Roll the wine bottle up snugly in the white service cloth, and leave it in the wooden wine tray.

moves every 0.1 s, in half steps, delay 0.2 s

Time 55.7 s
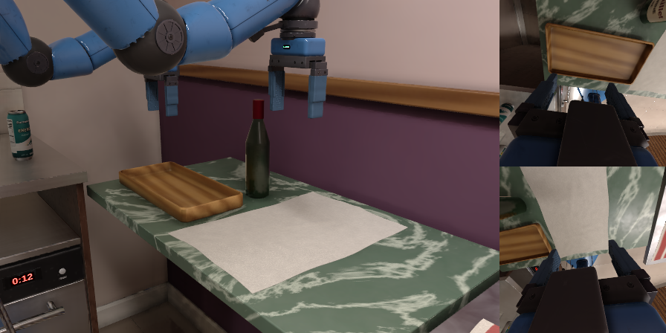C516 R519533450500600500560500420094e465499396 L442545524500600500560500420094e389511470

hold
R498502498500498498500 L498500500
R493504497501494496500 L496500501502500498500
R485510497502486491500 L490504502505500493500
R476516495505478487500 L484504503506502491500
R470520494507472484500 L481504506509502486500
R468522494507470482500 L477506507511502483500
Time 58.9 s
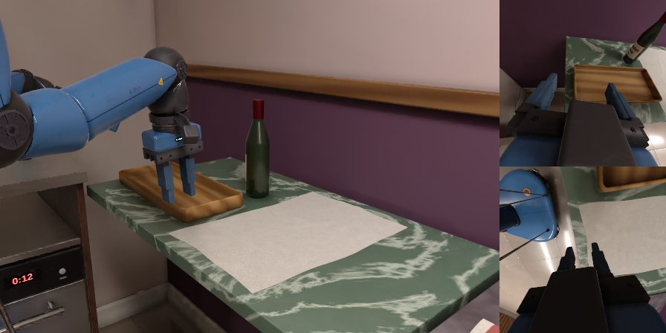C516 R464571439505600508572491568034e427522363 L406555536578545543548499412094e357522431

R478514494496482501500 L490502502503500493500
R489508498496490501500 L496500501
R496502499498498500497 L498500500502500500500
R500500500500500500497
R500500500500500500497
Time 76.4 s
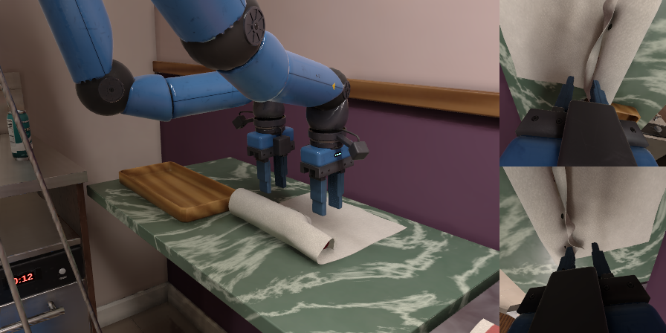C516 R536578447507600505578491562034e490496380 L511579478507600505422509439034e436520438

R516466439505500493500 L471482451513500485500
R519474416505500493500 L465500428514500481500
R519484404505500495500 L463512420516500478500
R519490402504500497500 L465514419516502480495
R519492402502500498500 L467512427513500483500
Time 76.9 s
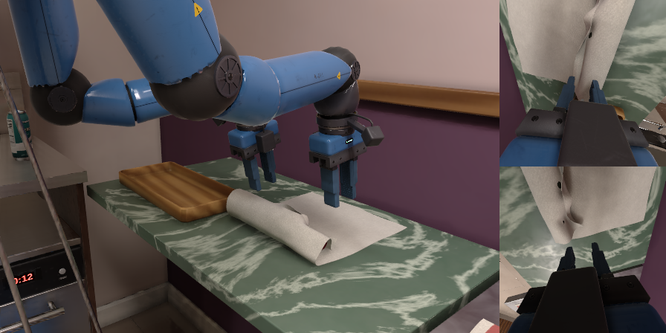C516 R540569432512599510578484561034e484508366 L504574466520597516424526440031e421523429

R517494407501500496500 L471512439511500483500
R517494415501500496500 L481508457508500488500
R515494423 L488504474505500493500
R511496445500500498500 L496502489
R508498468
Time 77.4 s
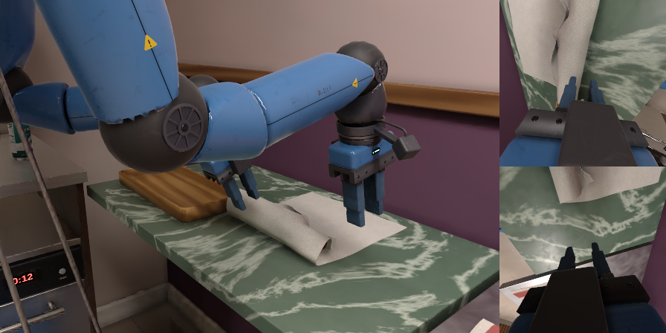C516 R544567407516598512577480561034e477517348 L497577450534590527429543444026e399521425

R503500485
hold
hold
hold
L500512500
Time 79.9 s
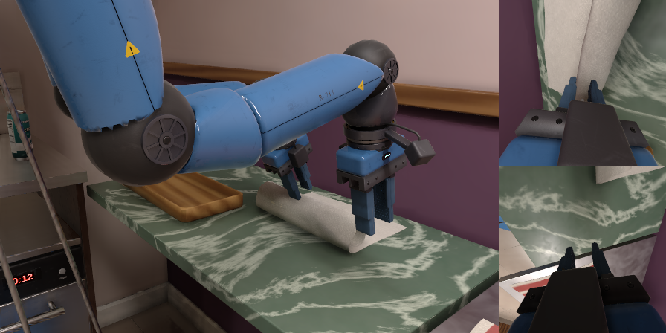C516 R545566400516598512577480561034e475519343 L528579473535590527429544445026e430521432

L532504526
L515492511
L498478498
L466478474
L437490450500500500503
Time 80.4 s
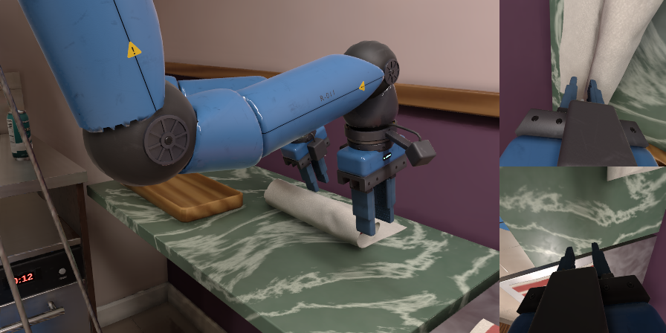C516 R546567401516598512577480561034e475519343 L537577480535590527429544444023e441519437

L424506438500500500503
L426520440500500500503
L449548460
L476574483
L495574497
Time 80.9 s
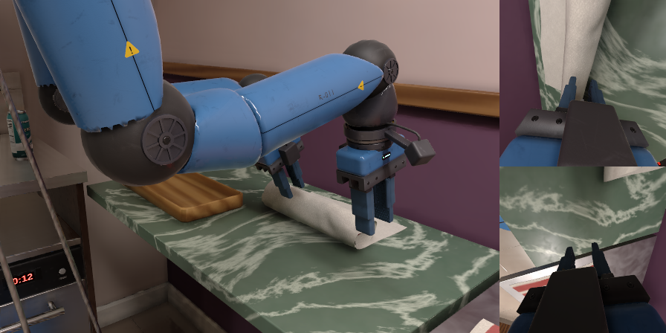C516 R545566400516598512577480561034e475519343 L520578467535590527429544444026e424522430

L507554505
L512520510
L515492511
L522474518
L530470525
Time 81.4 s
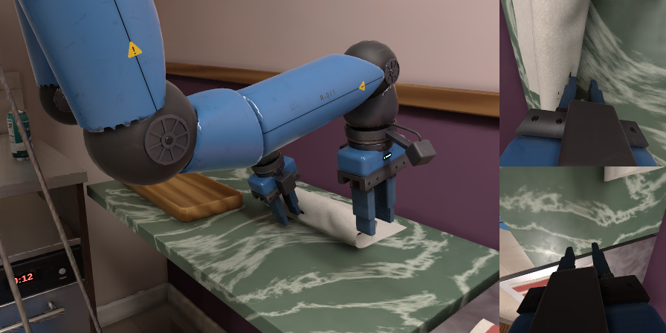C516 R546567401516598512577480561034e475519343 L520591467534590527429544444026e424522430

L539472531
L544478534
L547482537
L547484537
L547488537
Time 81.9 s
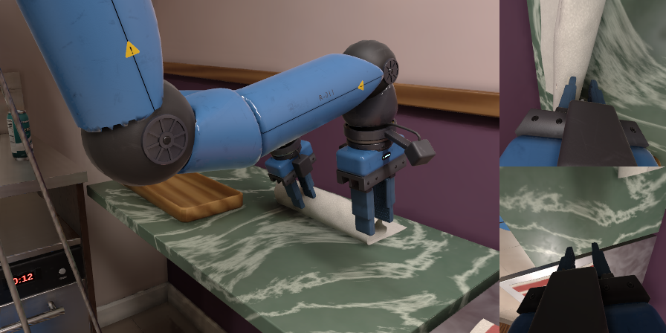C516 R546566400516598512577480561034e475519343 L530584475535590527429544444026e433521433

L548490537
L549490539
L547486539
L544484536500500500497
L541488532
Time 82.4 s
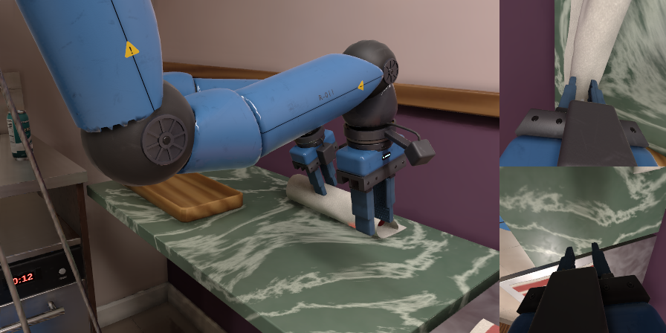C516 R545566400516598512577480561034e475519343 L543581486534590527429544444026e448516440

L539494531
L534498528
L529502523
L524504519
L517506515
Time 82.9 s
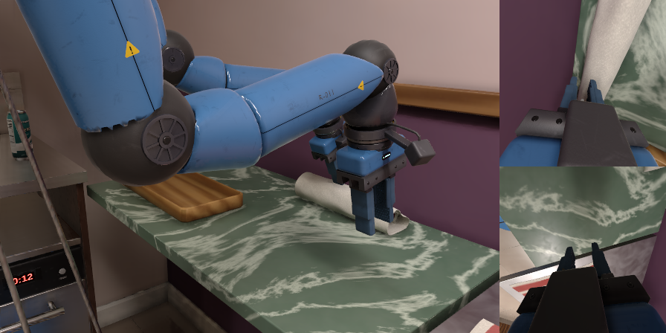C516 R545566400516598512577480561034e475519343 L554578494534590527429544444023e461508447

L512506510500500500510
L505496505
L498484500500500500531
L490480492498500500500
L480484484496500503540
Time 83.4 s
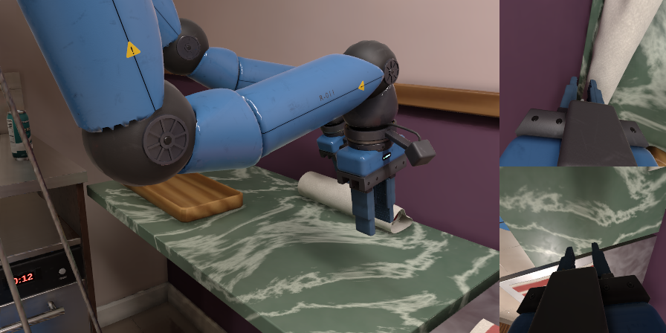C516 R546567401516598512577480561034e475519343 L558577497534590527429543444024e467504450

L470496475495500505538
L466508472495500507535
L470512475495500507500
L478510482495500505500
hold
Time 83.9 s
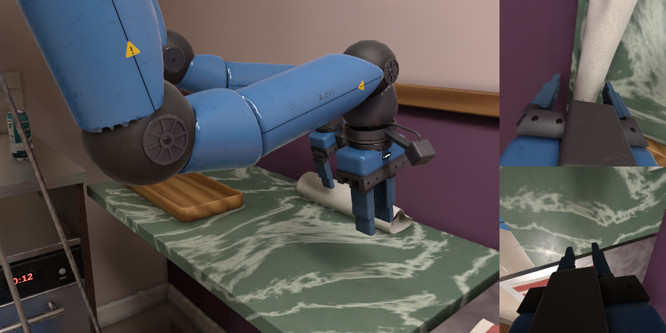C516 R546566400516598512577480561034e475519343 L551576492530592523427538443088e461508447

L496502499
hold
hold
L502506500500502502500
L504516501
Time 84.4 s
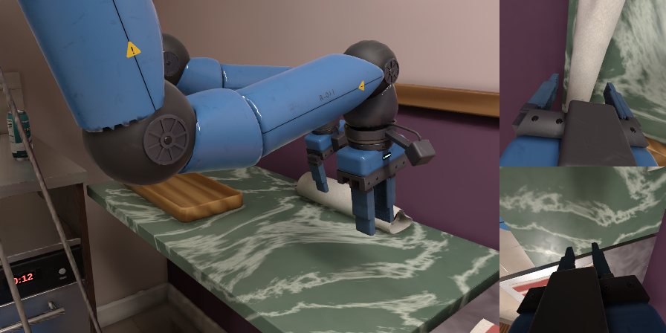C516 R546567401516598512577480561034e475519343 L549577490529593522427536442088e459509446

L509532504500502500500
L512544508500504500497
L512544510
L512538510
L507530507502500500500
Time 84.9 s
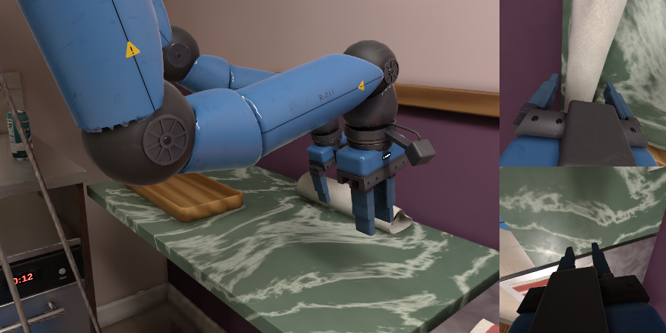C516 R546566400516598512577480561034e475519343 L551585491528594521425535444088e464506448

L505520503502500500494
hold
L500500500
hold
L500500500500500500468
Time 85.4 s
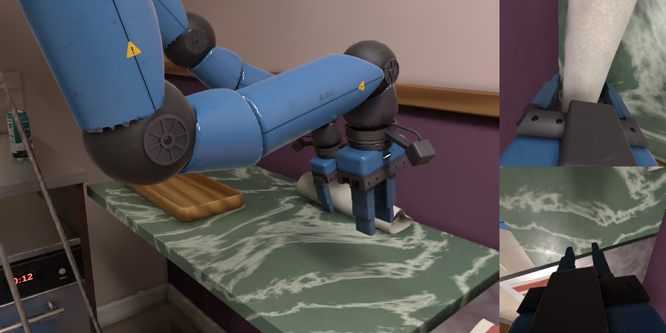C516 R546567400516598512577480561034e475519343 L553591493529593522425536444082e470501451

hold
L500498500
hold
hold
hold
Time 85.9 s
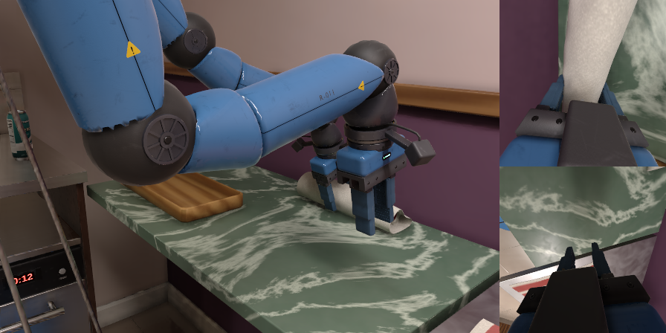C516 R546567401516598512577480561034e475519343 L553591493529593522425536444064e470501451

hold
L498488500
L494472501
L487446507
L476426511
L458416515
L442408518
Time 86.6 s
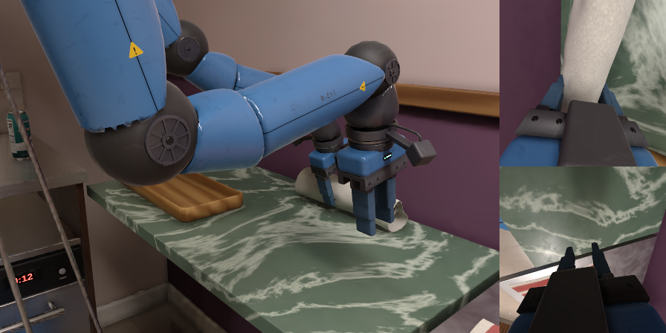C516 R546567401516598512577480561034e475519343 L551586493528594521425535444064e465505449

L428424525500500500500
L419448531
L411474533500498500500
L405488536500498502500
L403496534
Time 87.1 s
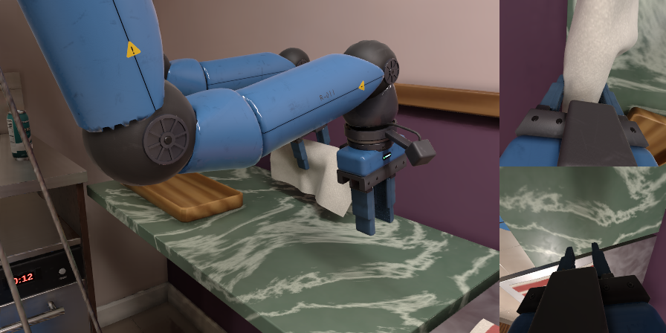C516 R546567401516598512577480561034e475519343 L534567499528594521425535444064e449514447

L403498534500498502500
L403498534
L405496534498498502500
L403496534
L403498534500498502500
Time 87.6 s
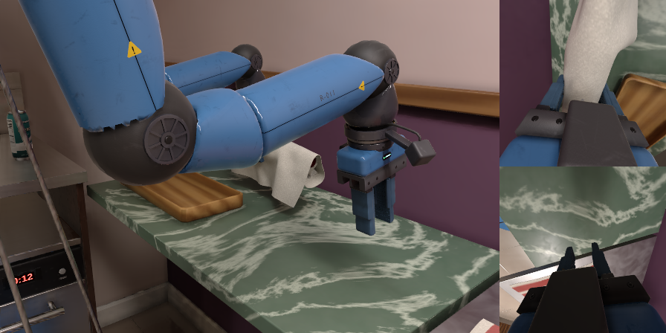C516 R546567401516598512577480561034e475519343 L508567509526594520425533443064e434519444

L403498534500498502500
L405496534498498502500
L403496532
L405496534500498502500
L410496531
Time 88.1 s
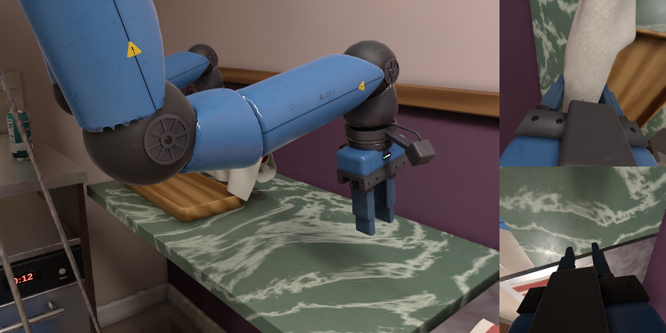C516 R546567401516598512577480561034e475519343 L482568519524595519425531441064e425521441

L422496526500498502500
L442496518
L466496511500498502500
L484496503
hold
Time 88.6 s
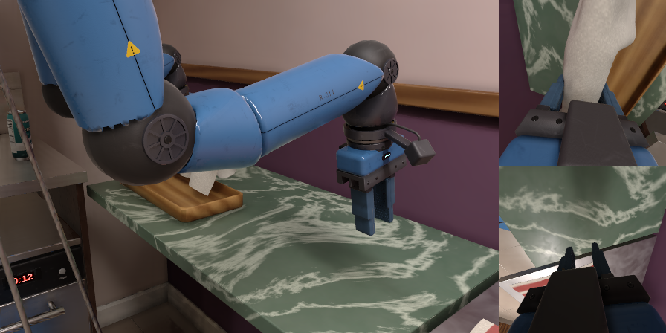C516 R546566401516598512577480561034e475519343 L459568527523596519426530440064e420522441

hold
hold
hold
hold
hold
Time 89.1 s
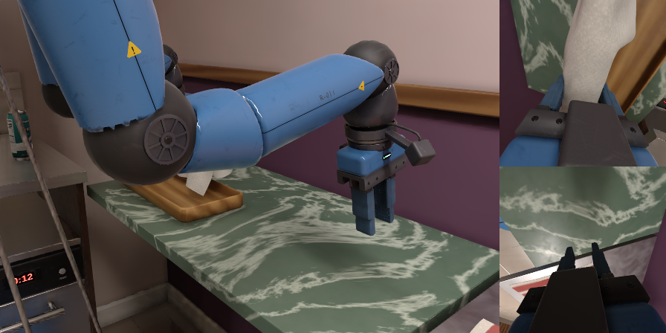C516 R546567401516598512577480561034e475519343 L458568528522596519426529440064e420522441

L500492498
hold
hold
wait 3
L498504498
L498518498
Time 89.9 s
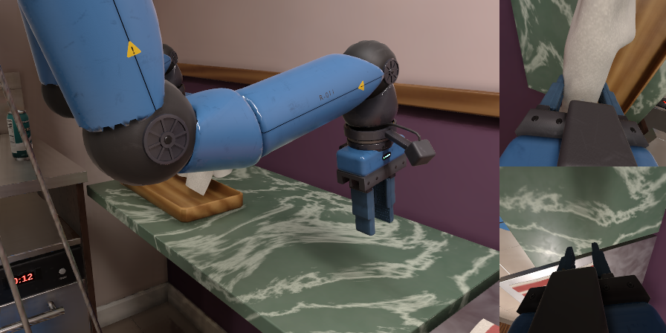C516 R546567401516598512577480561034e475519343 L458568528522596519426529440064e420522441

L495536495498500502500
L490546490
L480544482499500504500
L468534474497500505500
L461526467497500505500
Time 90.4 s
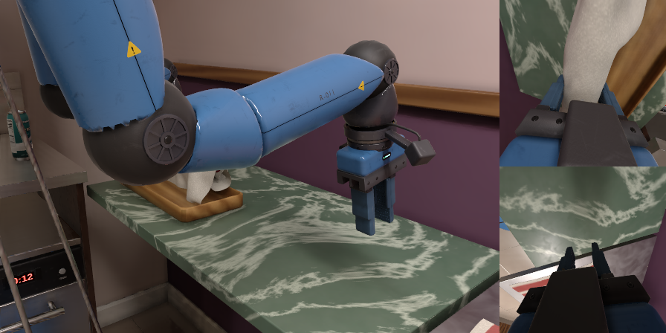C516 R546567401516598512577480561034e475519343 L456578526521596518425527439064e420522440

L461522467
L465522470498500502500
L470520475496500503500
L483516485498500502500
L495510497
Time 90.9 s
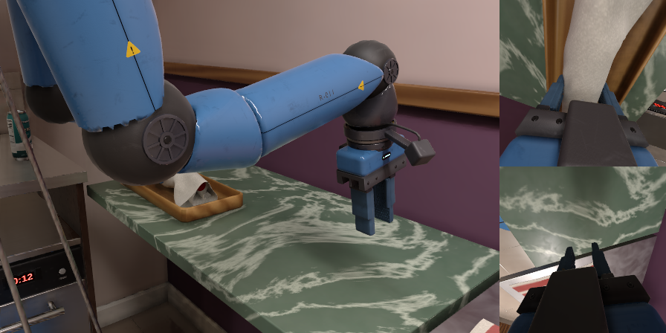C516 R546566401516598512577480561034e475519343 L447586519518597515424523439064e417523433

L500504500
hold
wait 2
L500498498
L502504498500500500516
L500504498
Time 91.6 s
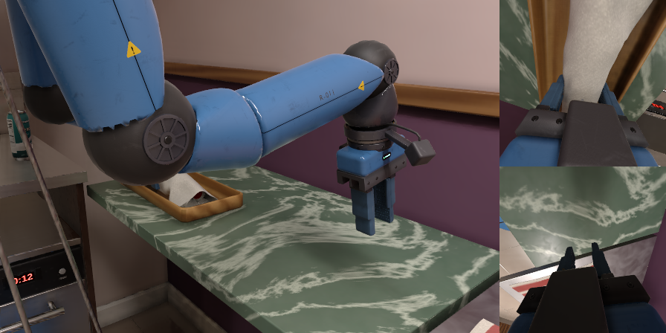C516 R546567401516598512577480561034e475519343 L445589518517597514424522439064e417523432

L500504498
hold
hold
hold
hold
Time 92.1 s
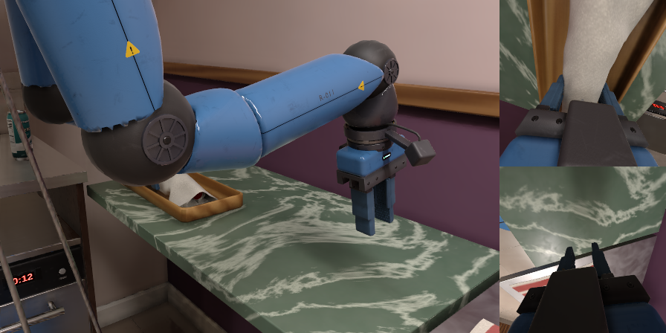C516 R546567400516598512577480561034e475519343 L445589518517597515424523439064e417523432

hold
hold
hold
hold
L498490498
